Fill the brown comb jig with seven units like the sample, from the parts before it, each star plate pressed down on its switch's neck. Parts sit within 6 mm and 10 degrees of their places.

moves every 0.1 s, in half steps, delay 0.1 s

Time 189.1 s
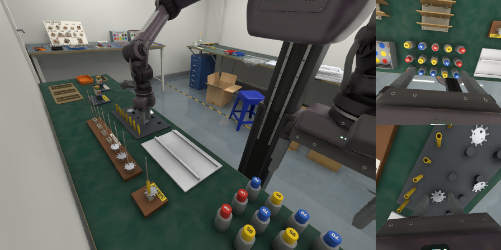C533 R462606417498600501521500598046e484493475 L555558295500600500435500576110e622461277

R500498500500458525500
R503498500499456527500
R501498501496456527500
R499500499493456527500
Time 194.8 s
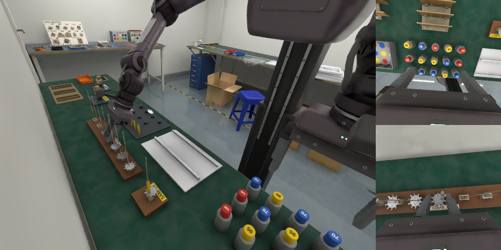C533 R436602379460585466435500576035e481499464 L556558295500600500435500576110e622461277

hold
hold
hold
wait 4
R510486510
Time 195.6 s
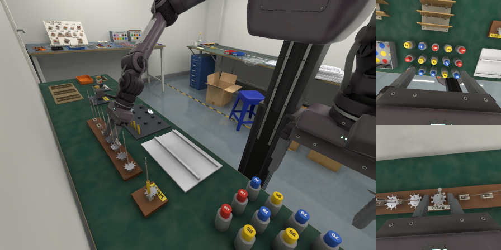C533 R436602378460585466435500576044e481500464 L555558295500600500435500576110e622461277

R523474522500502500500
R537464545500508494500
R544458566501516490500
R543462582503524486500
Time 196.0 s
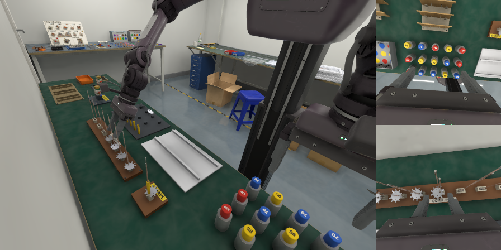C533 R440597384460586467437501578044e482495470 L555558295500600500435500576110e622461277

R540472587503530483500
R537480590503534480500
R537490590504534482500
R539502589506534483500
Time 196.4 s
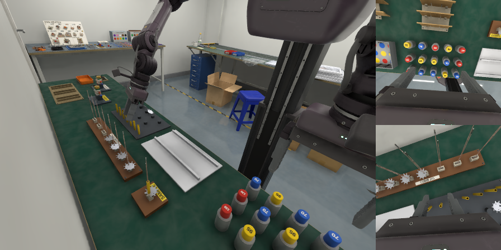C533 R449591403465591477456506590044e486485482 L556558295500600500435500576110e622461277

R540512590507534484500
R537516590506534486500
R537520590506534486500
R539522589507534487500
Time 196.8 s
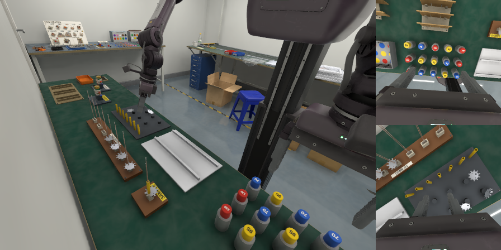C533 R457593423472595489482506598044e489477489 L555558295500600500435500576110e622461277

R537520582507532487500
R529516562504524490500
R519510541504516493500
R509504520503508497500
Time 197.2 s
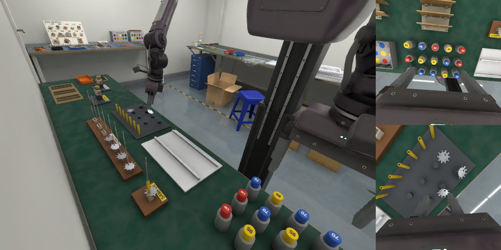C533 R464597440479598499505503600044e492473491 L555558295500600500435500576110e622461277

hold
hold
hold
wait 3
R501496499
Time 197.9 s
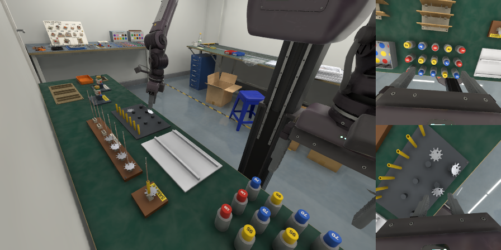C533 R465598443481598501509501600044e492473492 L555558295500600500435500576110e622461277

hold
R503498500
hold
R503500500
R500508500
R499518501
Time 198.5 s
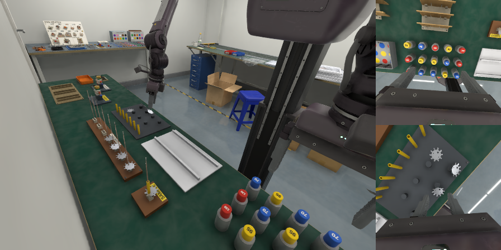C533 R465598442481598501509501600044e492473492 L555558295500600500435500576110e622461277

R496530501
R493538501503500500500
R494534500
R497522500
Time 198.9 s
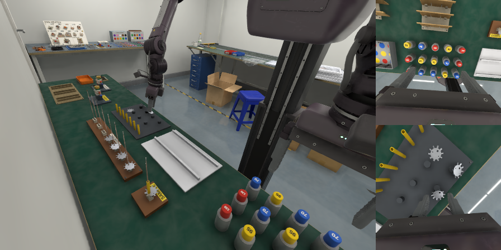C533 R464603443481598501509501600044e490478489 L555558295500600500435500576110e622461277

R500510500
hold
hold
R503498500500500500471
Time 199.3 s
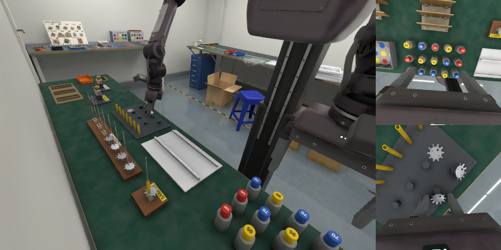C533 R463608442481598502509500600044e490481488 L555558295500600500435500576110e622461277

hold
hold
hold
hold
hold
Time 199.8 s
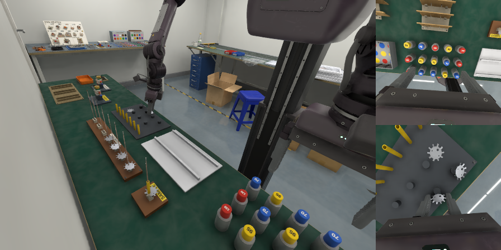C533 R463608442481598502509500600036e490481488 L555558295500600500435500576110e622461277

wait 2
R506480500
R508466500499500499500
R504466501497504489500
R497474500496508479500
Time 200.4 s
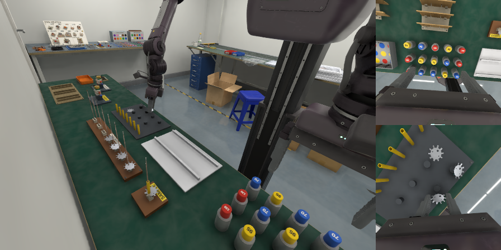C533 R464604442483598501509501600036e490478490 L555558295500600500435500576110e622461277

R490486501496510470500
R486496500494510466500
R486498500494510463500
R487500501496510465500e476530465
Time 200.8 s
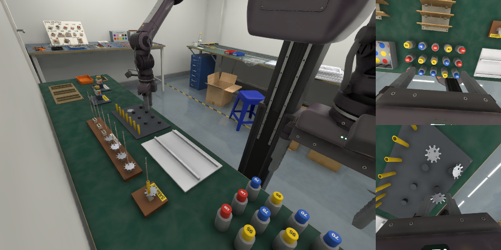C533 R461601442506600498517501599036e489479488 L555558295500600500435500576110e622461277

R490506501496510470500e479536462
R490514499497508477500e484538462
R500524503499504487500
R500522500500500497510
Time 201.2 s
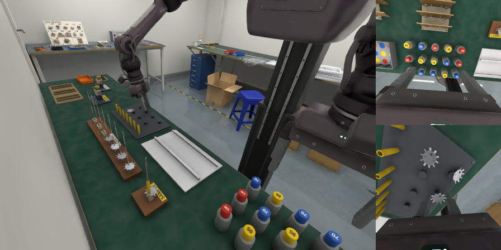C533 R458604443526596494524500597036e485486481 L555558295500600500435500576110e622461277

R504512501500500500500
hold
hold
hold
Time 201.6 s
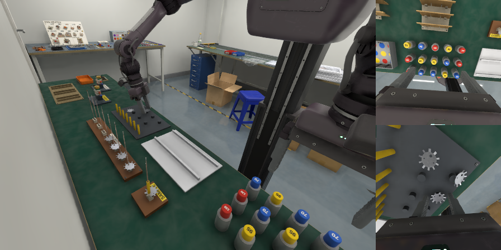C533 R458606443527596493524500597046e484488479 L555558295500600500435500576110e622461277

hold
R501500499501494507500
R501500499503484514500
R503498500503472523500
R501496501502464533500
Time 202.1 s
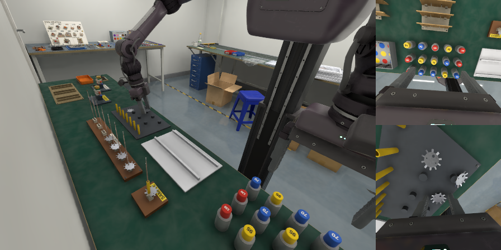C533 R458607443522597496518500598046e485487480 L555558295500600500435500576110e622461277

R503496500500460537500
R501498499497458540500
R501498499495458540500
R501496499492458537500
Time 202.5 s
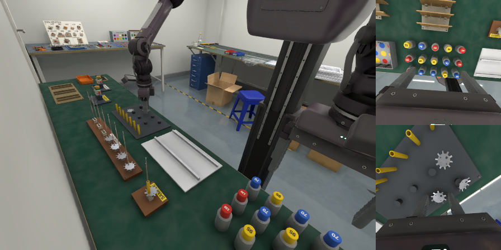C533 R458606443496600499488501599046e488481486 L555558295500600500435500576110e622461277

R501498499489456537500
R499498499485456535500
R499496499480458534500
R497494497480462531500
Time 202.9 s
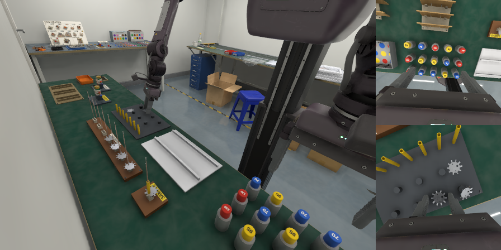C533 R458606442471595485455501590046e492475491 L555558295500600500435500576110e622461277

R499496499485470524500
R499496499489480517476
R500498497494490509500
hold
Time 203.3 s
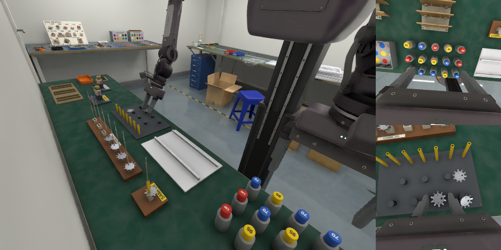C533 R457605442460586467436500577046e493475492 L555558295500600500435500576110e622461277

hold
hold
hold
hold
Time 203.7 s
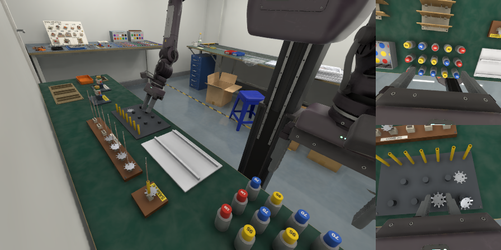C533 R457605442460585466435500576035e493476492 L555558295500600500435500576110e621461277

hold
R503486500
R501468496
R491450480
R481438459
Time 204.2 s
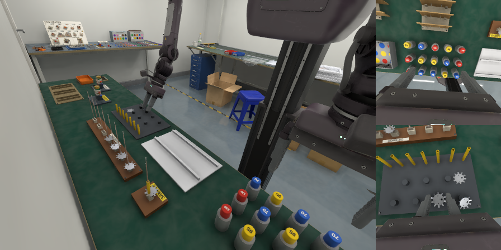C533 R457602442460585466435500576035e493473493 L555558295500600500435500576110e622461277

R473436445
R468438435
R466442432
R464444431
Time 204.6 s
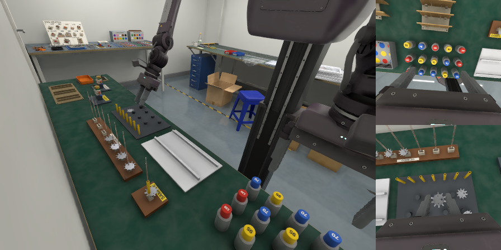C533 R451589430460585466435500576035e494467494 L555558295500600500435500576110e621461277

R464446428
R466448427
R464450428
R463454427
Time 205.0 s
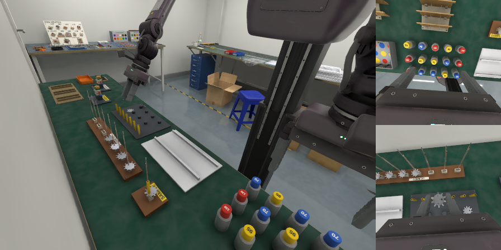C533 R444579416460585466435500576035e493469493 L555558295500600500435500576110e622461277

R463456427
R466460432
R476470451
R487482470
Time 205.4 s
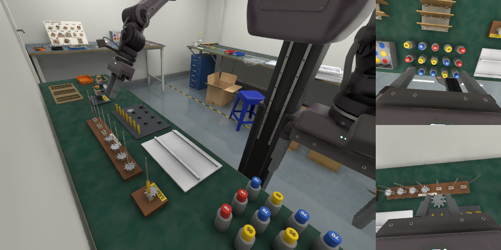C533 R434568398460585466435500576035e488476487 L555558295500600500435500576110e622461277

R496490487
hold
hold
hold
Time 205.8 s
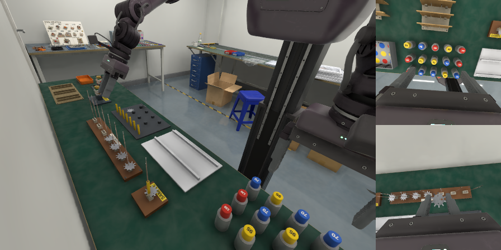C533 R432565394460585466435500576035e486479484 L555558295500600500435500576110e622461277

hold
hold
R489498489e489508483
R476498476e481514473
R474500475
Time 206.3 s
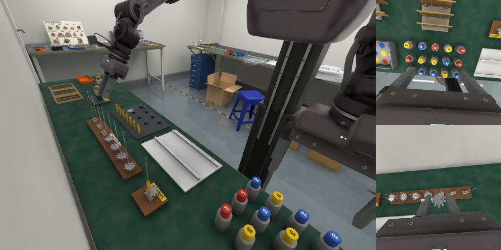C533 R431566393460585466435500576035e485479483 L555558295500600500435500576110e622461277

R482504482500498500500
R490508490
R499514499499500501500
R503518503
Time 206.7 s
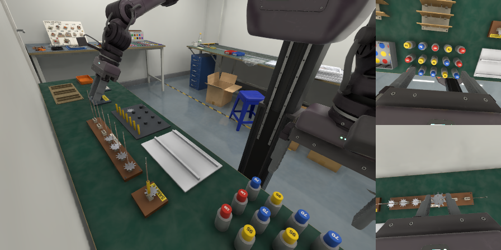C533 R426567389460585465434500575035e483482479 L555558295500600500435500576110e622461277

R504518501
R500520503
R497522503
R500524503
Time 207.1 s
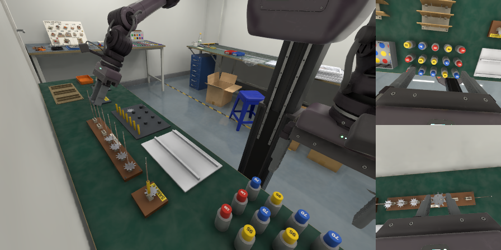C533 R426572389460585465435500576035e483484478 L556558295500600500435500576110e622461277

R501530501
R504542501
R504552499
R503562500
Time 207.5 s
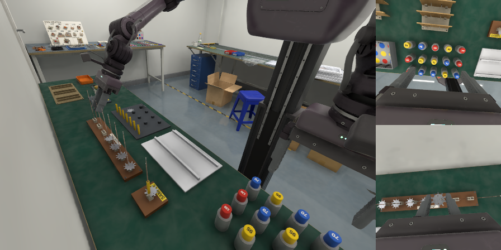C533 R426579389460585465435500576035e482487476 L555558295500600500435500576110e622461277

R503570500
R503564500
R501554501
R503540503
